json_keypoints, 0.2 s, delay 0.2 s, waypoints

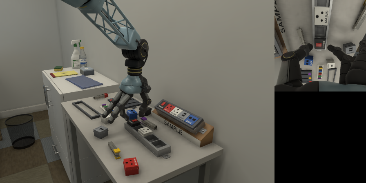R 824 -138 77, -3 1 -100, -99 17 3, 49, tips 0 -37 176, 30 122 159, 0 35 178, -30 122 159. Camera 288 -789 459, 62 72 -32, 76 -65 -1
{"arm": {"points": [827.8, -139.9, 196.6, 858.1, -144.0, 75.6, 790.4, -132.5, 77.7], "thumb": [0.0, -37.4, 176.1], "index": [30.3, 121.7, 158.9], "middle": [0.0, 34.6, 178.0], "ring": [-30.3, 122.2, 159.3]}}

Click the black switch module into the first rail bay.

{"arm": {"points": [827.2, -139.8, 195.8, 855.3, -144.5, 74.9, 792.7, -131.9, 76.7], "thumb": [0.0, -33.4, 176.1], "index": [30.3, 124.7, 156.9], "middle": [0.0, 31.1, 178.0], "ring": [-30.3, 125.2, 156.3]}}
